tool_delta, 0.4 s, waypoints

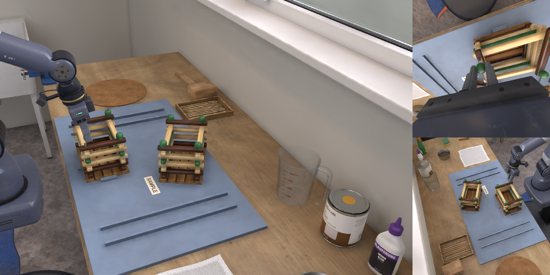R -337 623 998, 14 99 7, -41 0 91, 21. Base. Camera 794, 1 53 85, 100 -2 0

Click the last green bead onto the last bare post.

R504500500500500500479 B500500500
